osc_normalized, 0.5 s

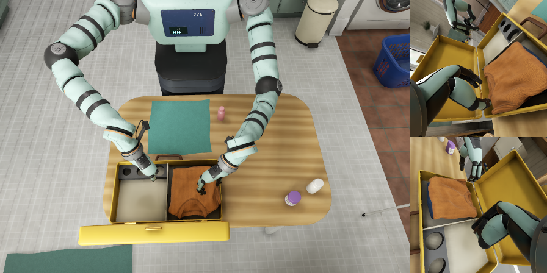R 619 -127 152, -7 -5 -100, 78 61 -9, 0, tips 18 37 68, 15 40 104, 5 36 62. L 663 65 123, 25 2 -97, -38 92 -8, 38, tips 13 -15 104, 18 -65 105, 3 -65 105. Base. Camera 915 36 981, -46 2 -89, 3 100 1

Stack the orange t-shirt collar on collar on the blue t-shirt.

[0.000, 0.000, 0.000, 0.000, 0.000, 0.000, 1.00, 0.000, 0.000, 0.000, 0.000, 0.000, 0.000, 0.000, 0.000, 0.000, 0.123, -0.112, -0.302, 0.017, -0.154, -0.293, 0.15, 0.000, -0.011, 0.001, 0.000, 0.013, 0.001, 0.000, 0.000, 0.000, 0.000, 0.000, 0.000]
